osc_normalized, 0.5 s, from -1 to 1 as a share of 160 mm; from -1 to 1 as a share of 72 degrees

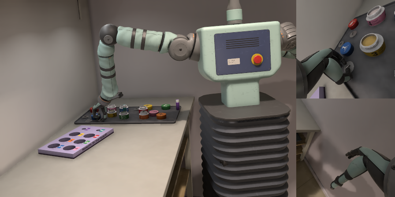R 379 -136 164, 0 1 -100, 100 0 0, 81, tips 13 -10 103, 18 89 104, 3 90 105. L 253 635 8, 0 0 -100, -59 -81 0, 6, tips 14 -26 91, 15 -53 91, 5 -36 62. Base. Camera -1452 465 544, 97 -5 -25, -7 -99 -8

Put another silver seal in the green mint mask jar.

[0.000, 0.000, 0.000, 0.000, 0.000, 0.000, -1.00, 0.000, 0.000, 0.000, 0.000, 0.000, 0.000, 0.000, 0.000, 0.000, 0.003, 0.000, -0.020, 0.000, 0.000, 0.000, 1.00, 0.000, -0.037, 0.000, 0.004, 0.045, 0.000, 0.000, 0.000, 0.000, 0.000, 0.000, 0.000]
